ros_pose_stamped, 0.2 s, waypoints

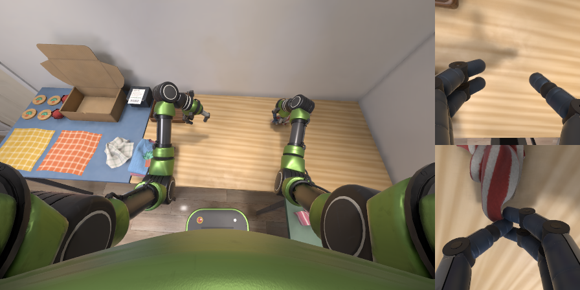R 641 -330 62, 6 0 -100, -91 -40 -5, 0, tips 0 -2 143, 12 3 146, -12 -1 144. L 566 95 172, 17 -10 -98, -3 -100 9, 51, tips 0 34 146, 12 -33 146, -12 -33 147. Base. Head 0 63. Camera 98 -1 829, 45 0 -89, 0 -100 0
right_pose: {position: {x: 0.6413, y: -0.3303, z: 0.0616}, orientation: {x: -0.837, y: 0.547, z: -0.023, w: 0.017}}
right_gripper: {position: 0.0000}
right_thumb: {thumb_x: 0.0000, thumb_y: -0.0024, thumb_z: 0.1430}
right_index: {index_x: 0.0115, index_y: 0.0032, index_z: 0.1459}
right_middle: {middle_x: -0.0115, middle_y: -0.0009, middle_z: 0.1444}
left_pose: {position: {x: 0.5663, y: 0.0952, z: 0.1717}, orientation: {x: 0.995, y: -0.011, z: 0.085, w: 0.048}}
left_gripper: {position: 0.0505}
left_thumb: {thumb_x: 0.0000, thumb_y: 0.0345, thumb_z: 0.1456}
left_index: {index_x: 0.0115, index_y: -0.0331, index_z: 0.1463}
left_middle: {middle_x: -0.0115, middle_y: -0.0332, middle_z: 0.1465}
base: {forward: 0.0000, left: 0.0000, turn_left: 0.000}
head: {pan: 0.001, tilt: 1.099}

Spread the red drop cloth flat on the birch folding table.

right_pose: {position: {x: 0.6390, y: -0.3239, z: 0.0879}, orientation: {x: -0.856, y: 0.513, z: -0.041, w: 0.036}}
right_thumb: {thumb_x: 0.0000, thumb_y: 0.0222, thumb_z: 0.1262}
right_index: {index_x: 0.0115, index_y: -0.0197, index_z: 0.1326}
right_middle: {middle_x: -0.0115, middle_y: -0.0192, middle_z: 0.1335}
left_pose: {position: {x: 0.5664, y: 0.0954, z: 0.1716}, orientation: {x: 0.995, y: -0.011, z: 0.085, w: 0.048}}
left_gripper: {position: 0.0510}
left_index: {index_x: 0.0115, index_y: -0.0338, index_z: 0.1461}
left_middle: {middle_x: -0.0115, middle_y: -0.0335, middle_z: 0.1465}
base: {forward: -0.0001, left: 0.0002, turn_left: 0.000}
